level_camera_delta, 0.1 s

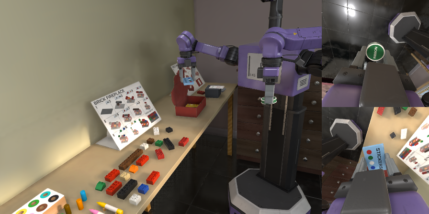R 117 312 1209, 0 100 0, -100 0 -7, 55. L 384 312 809, 0 100 0, 44 0 90, 53. Base. Camera 624, -4 36 93, 99 10 0

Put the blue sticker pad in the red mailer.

R500500501500500500497 L499500501500500500498 B500500448
